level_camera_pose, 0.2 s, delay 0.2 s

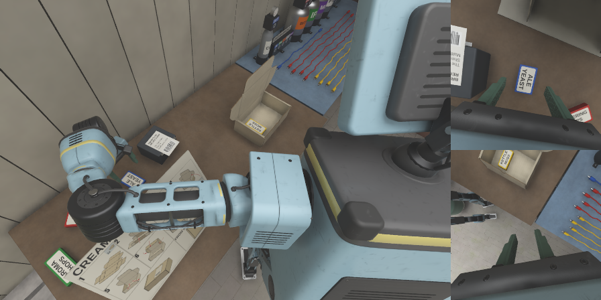R 547 526 700, -19 98 2, -6 -3 100, 36. L -307 758 356, 22 97 -13, -48 -1 -88, 79. Base. Camera 858, 6 86 51, 100 -7 0
R637632425481598502494497600036 L423689339522597487452499412079 B500500500

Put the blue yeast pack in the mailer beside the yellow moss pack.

L422703338522597487453499412079
